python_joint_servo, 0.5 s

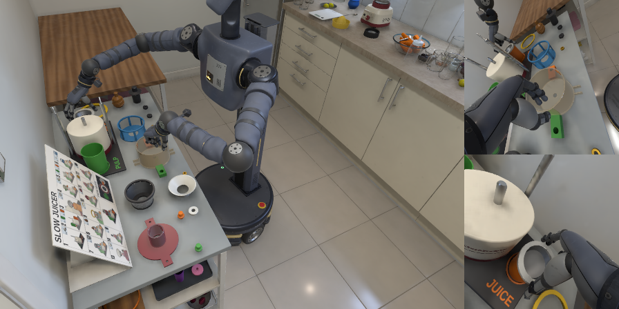R joints 44 66 -48 92 62 -55 20, 581 -416 856, -2 0 -100, 100 5 -2, 96, tips 15 -12 123, 24 106 124, 6 106 125, -10 40 63, -21 39 58. L joints 74 37 -90 118 72 -50 2, 403 -2 863, 0 0 -100, -17 99 0, 20, tips 15 -29 124, 23 -65 126, 6 -64 125, -10 -40 66, -22 -39 60. Torso joints 658. Base. Camera 775 887 1718, -47 -54 -69, -78 63 4
right.servo_j([0.775, 1.154, -0.840, 1.602, 1.077, -0.967, 0.349])
right.gripper.move(0.096)
right.move_thumb(0.015, -0.012, 0.123)
right.move_index(0.024, 0.106, 0.124)
right.move_middle(0.006, 0.106, 0.125)
right.move_ring(-0.010, 0.040, 0.063)
right.move_little(-0.021, 0.039, 0.058)
left.servo_j([1.284, 0.641, -1.579, 2.056, 1.261, -0.876, 0.030])
left.gripper.move(0.020)
left.move_thumb(0.015, -0.029, 0.124)
left.move_index(0.023, -0.065, 0.126)
left.move_middle(0.006, -0.064, 0.125)
left.move_ring(-0.010, -0.040, 0.066)
left.move_little(-0.022, -0.039, 0.060)
torso.move(0.658)
base.move(0.000, 0.000, 0.000)

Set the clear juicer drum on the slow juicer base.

right.servo_j([0.795, 1.162, -0.829, 1.616, 1.091, -0.997, 0.347])
right.move_ring(-0.010, 0.040, 0.066)
right.move_little(-0.021, 0.040, 0.059)
left.servo_j([1.284, 0.642, -1.579, 2.057, 1.261, -0.876, 0.030])
